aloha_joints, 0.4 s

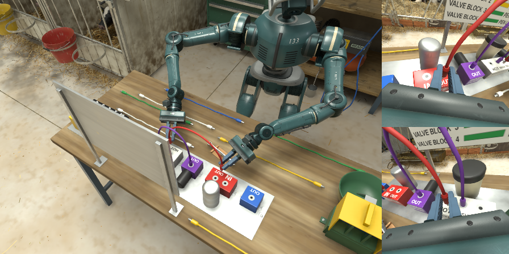R joints 87 61 -104 91 -147 16 60, 658 -317 947, 88 24 -42, 27 -96 1, 14. L joints 79 13 -91 64 -138 23 45, 702 -57 946, 73 -54 -41, -59 -81 1, 14. Torso joints 356. Base. Camera 1279 117 1889, -57 -30 -76, -40 91 -6
[1.381, 0.222, -1.583, 1.122, -2.412, 0.396, 0.779, 0.13, 1.524, 1.072, -1.815, 1.580, -2.566, 0.272, 1.049, 0.13, 0.356, 0.000, 0.000, 0.000]

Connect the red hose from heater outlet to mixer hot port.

[1.404, 0.082, -1.685, 0.864, -2.204, 0.268, 0.640, 0.00, 1.468, 0.968, -1.783, 1.429, -2.534, 0.229, 1.012, 0.00, 0.356, 0.000, 0.000, 0.000]
